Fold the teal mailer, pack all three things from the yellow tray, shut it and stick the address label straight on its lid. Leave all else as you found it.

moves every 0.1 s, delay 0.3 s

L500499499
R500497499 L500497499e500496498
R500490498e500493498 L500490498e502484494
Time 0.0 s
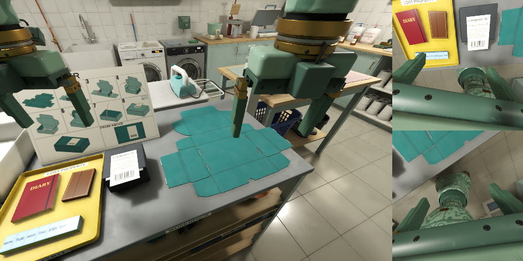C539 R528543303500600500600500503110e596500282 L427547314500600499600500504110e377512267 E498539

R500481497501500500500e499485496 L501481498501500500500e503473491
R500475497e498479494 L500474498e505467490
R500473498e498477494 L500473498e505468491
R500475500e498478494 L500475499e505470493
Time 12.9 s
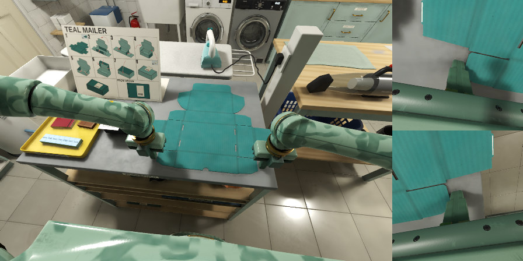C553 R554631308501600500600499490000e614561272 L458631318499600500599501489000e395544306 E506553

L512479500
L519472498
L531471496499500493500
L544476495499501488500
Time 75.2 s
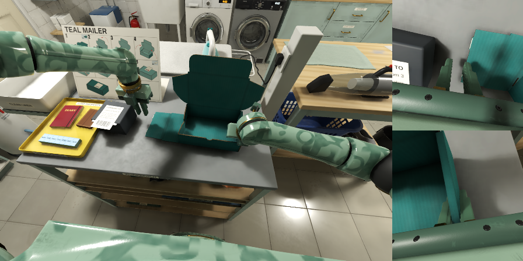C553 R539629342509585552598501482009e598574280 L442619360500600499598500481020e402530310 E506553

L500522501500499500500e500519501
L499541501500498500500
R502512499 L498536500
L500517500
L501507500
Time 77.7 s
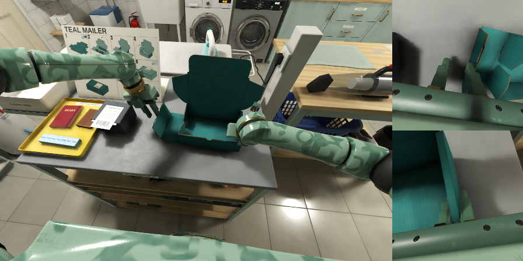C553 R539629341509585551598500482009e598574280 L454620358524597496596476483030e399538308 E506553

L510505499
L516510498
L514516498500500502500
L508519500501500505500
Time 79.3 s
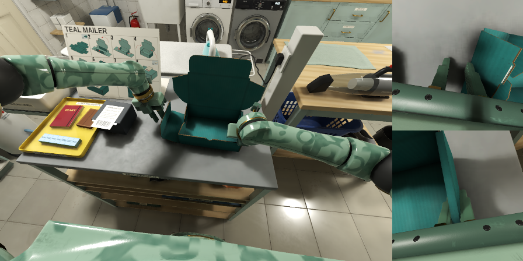C553 R540629341509585551598500482009e599574280 L461625357531595496593468484029e401542309 E506553

L517494496504498489500
L509500498
hold
hold
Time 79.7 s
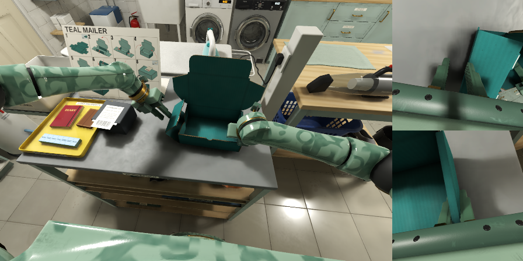C553 R540629341510585551598500482009e598574280 L467619356551586503585449485030e395544306 E506553

L510501497502499497500
L518498496505497494500
L521498495506495492500e496502497
L521500495505495491509e495503496
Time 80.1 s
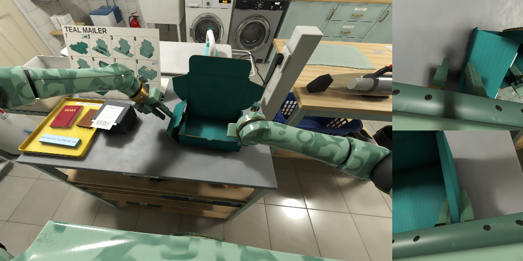C553 R540629341509585551598500482009e598574280 L469618356555584505583446486030e393545304 E506553

L517498496504496489500e493508494
L514494497503496489515e493510493
L513491498505495493500e497497498
L514494497506495500500e505483506
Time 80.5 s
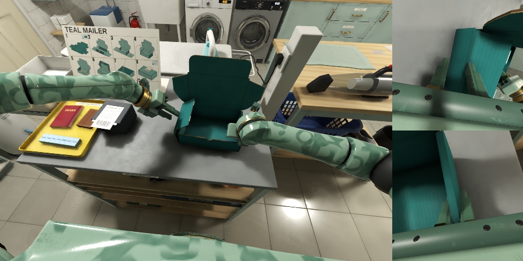C553 R539629341509585551598500483009e598574280 L476616354565574516576436487039e390547302 E506553

L514499497506497507500e514475513
L511502498505498512504e519476515
L508505499505498515500
L506505500504498515500
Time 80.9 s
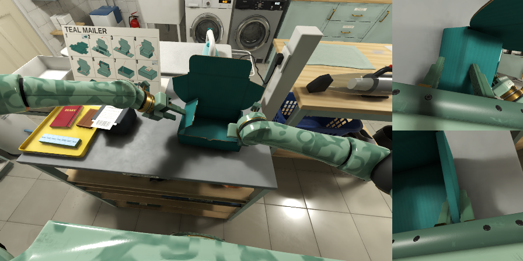C553 R540630341509585551598500483009e598574280 L482613353565571526575436486047e391542304 E506553

L504504501503499510500
hold
L500502501
hold
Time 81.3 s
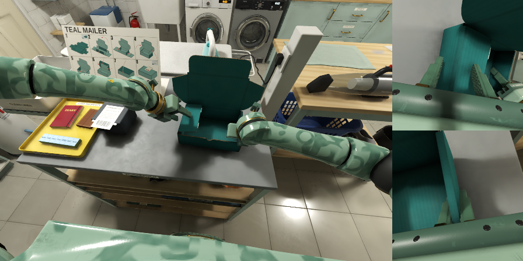C553 R539629341509585551598500482009e598574280 L484614353551580532586451485051e398537308 E506553

L500502501500500501500
L502504500502499507500
L503506500505498514500
L504507500507498517500
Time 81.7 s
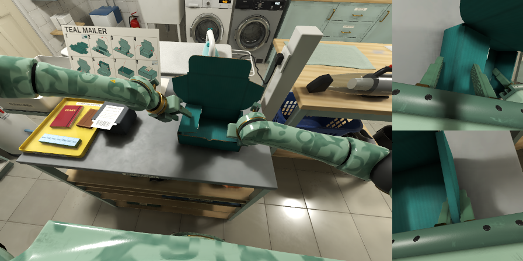C553 R539629341509585551598500482009e598574280 L484614352551580532586452484051e398537308 E506553

L503507501508498517500
L502508501509498517500
L501509501509499517492
L500512501508499516500e531499510
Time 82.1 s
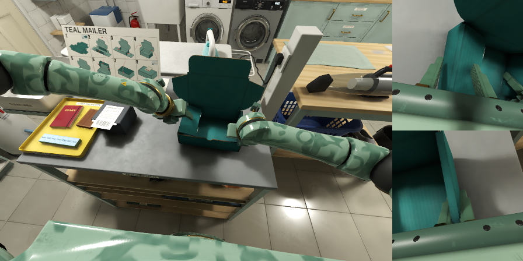C553 R539629341509585551598500482009e598574280 L485617352533585541595472483051e406536312 E506553

L497517502507499516490
L496525503504499511500
L498521504501500505488
L497512503
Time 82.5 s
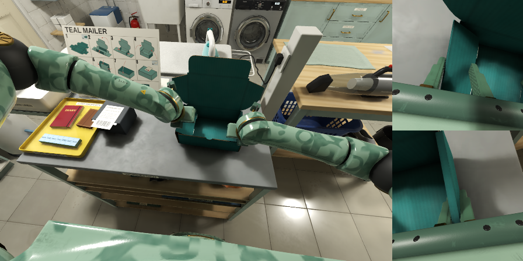C553 R539629342509585551598500483009e598574280 L485620352513584552598496483034e417536316 E506553

L495507503500500501490
L493503503500500501488
L494500503499500500492
L494499503499500501493
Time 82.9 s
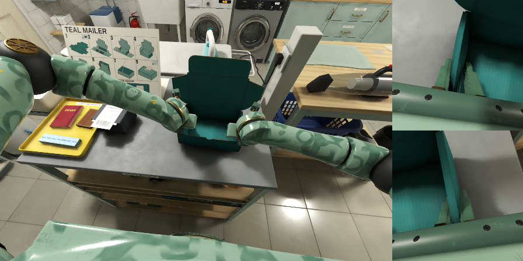C553 R539629341509585551598500482009e598574280 L484625353510584554598500483015e419539316 E506553

L496499502500500501495
L496499502
hold
L496502503500500500508
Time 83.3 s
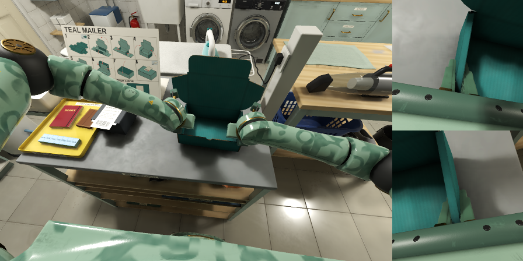C553 R539629341509585551598500483009e598574280 L483625353509584553599500483008e418539316 E506553

L496505503
L495510503
L495515503
L494520503
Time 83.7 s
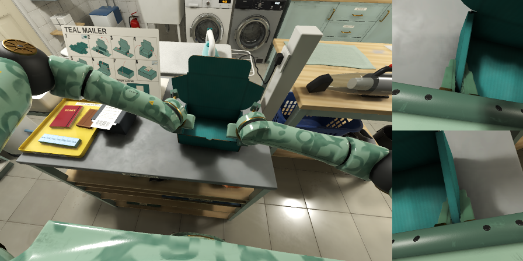C553 R539629341509585551598500483009e598574280 L483626353509584553599500483009e418540316 E506553

L494523503
L494519503
hold
hold
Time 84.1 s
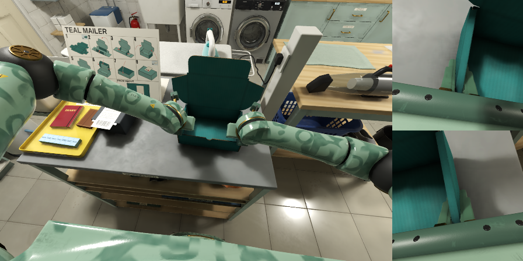C553 R539630342509585551598500482009e597574281 L483629354509584554599500484009e418542316 E506553

R500507502503499500505 L495509503502501500505
R498502505503498500504 L496504503502500500504
R496497507 L496499503e499497500
R492493509503497500500 L495494502502500500500
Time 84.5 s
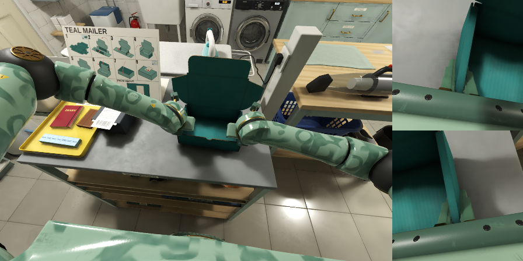C553 R539629342509585551598500483009e597574281 L483629353509585552599500483009e418542316 E506553

R481493507 L485494502
R468495504 L473497502
R461498504 L465499502
R458499505e467503515 L463500503e463504485
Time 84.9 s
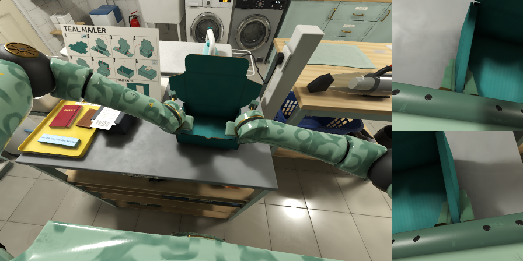C553 R536627344508584553599500485009e595574281 L479627353507584554599501485009e416540314 E506553

R459499505e466502514 L464500503e464505484
R460499504e465502512 L465500503
R460499504 L465499503
R460499504 L466499503
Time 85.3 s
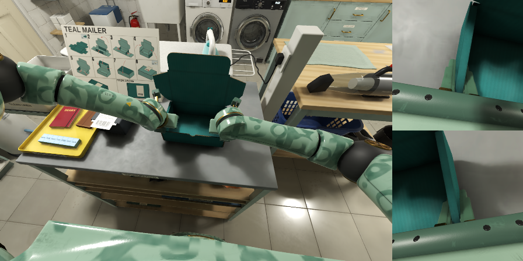C553 R520627346509584553599499485009e582575288 L464628355508584554599501485009e402541309 E506553

R460499504 L466500503499501499500e471503480
R462499504501499501515 L468500503499501499515e474506480
R474498502501499501500 L480499501
R490494500499499501506 L492494500498500500506
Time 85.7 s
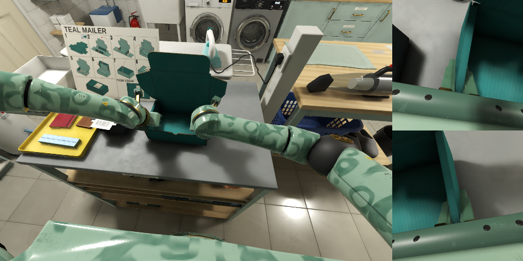C553 R504628348509584553599499485009e566576291 L448628358508584554599501485009e389541302 E506553

R500475500488500502500 L499478500490500502500
R503453501478499503503 L499459501481500504513
R514447500478489502500 L490451495476500504500e505461502
R531452499484477501500 L479451486475500504520e497469494
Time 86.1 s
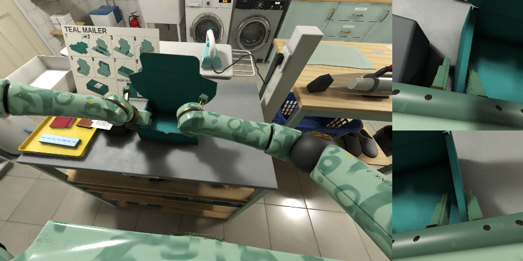C553 R498623349507588548599500485027e560574294 L443624358507587548599500484027e386538299 E506553

R547462499491468500500 L468458476478500503500e485477484
R553470498497464500504 L462467471483500502500
R556474498499462500500 L469480478488500501500
R554475499500462499500 L487492491
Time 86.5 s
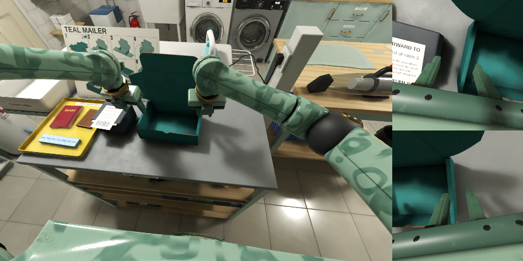C553 R509604349496596526599500513030e572564297 L435605353503598518599500484060e384524296 E506553

R557475499500461499500 L497499498498500501500
R557475498500461499504
R556475497500462499500
R556475497500462499500e523490488
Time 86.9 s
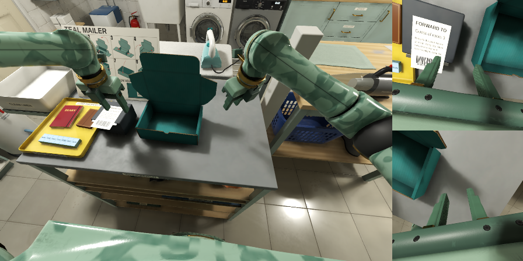C553 R533593348483597520578500563034e592561290 L427600348502600508599499484060e380522292 E506553

R556475498500462500500
R555476498500463500500
R538483498500475499500
R516493498500489499503
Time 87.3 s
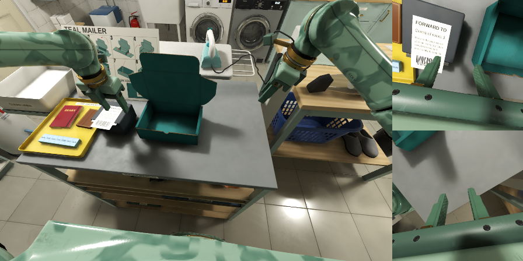C553 R556583348475597508532500595038e603556285 L427600348502600508599500484060e380522292 E506553

hold
hold
hold
hold
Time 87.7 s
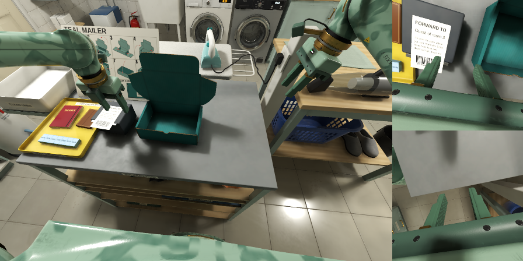C553 R566579347474597502510500600041e605553284 L427600348502600508599500484060e380522292 E506553

hold
hold
hold
R500499499 L499499499
R501499498
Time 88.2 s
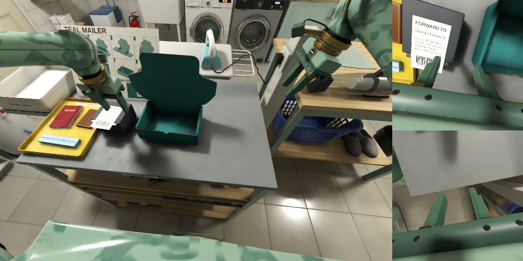C553 R566579347475597502510500600041e605552284 L427600348502600508599500484060e380522292 E506553

hold
L499500499
hold
hold
B500502500
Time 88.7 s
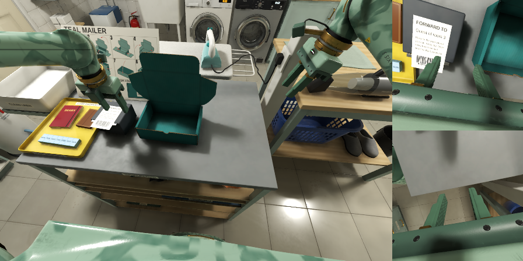C553 R566579347475597502510500600041e606552284 L426600348502600508599500484060e379522291 E506553

B501509499
R499499500 B501521497
B502533495
B503543493
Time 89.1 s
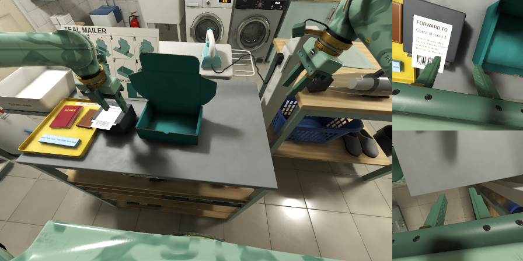C553 R566579347475597502510500600041e605552284 L426600347501600508599500484060e379522291 E506553

B503549492
B504552492
B504553492
B503549493
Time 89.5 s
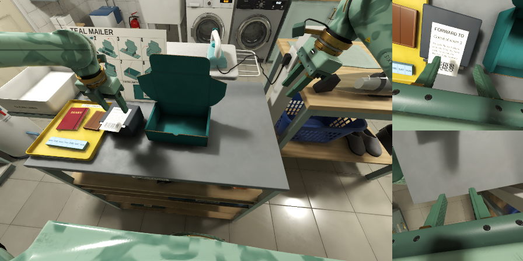C553 R566578347475597502510500600041e603552284 L426600347501600508599500484060e377522292 E506553

B502542494
B502532495
B502521497
hold
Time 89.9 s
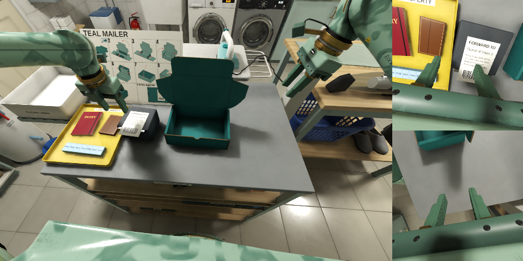C553 R566579347475597502510500600041e606552283 L426600347502600508599500484060e380522291 E506553

hold
hold
hold
hold
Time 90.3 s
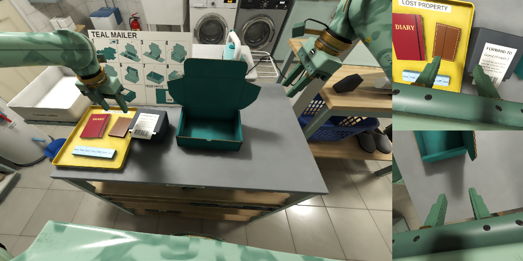C553 R566578347475597502510500600041e606552283 L426600347502600508599500484060e380522291 E506553

hold
hold
L475509502498496500517
L449518506497493500534e485520486
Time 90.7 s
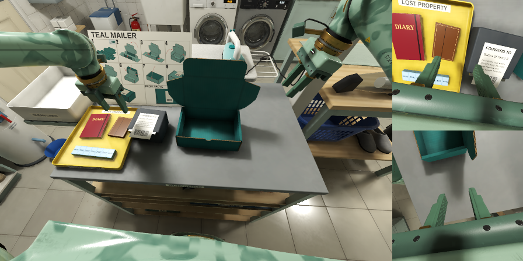C553 R566578347475597502510500600041e606552284 L426600347502600508599500484060e380522291 E506553

L436520507496491500500
L436519507496491500509
L448526506497492501500
L461535505498494501500
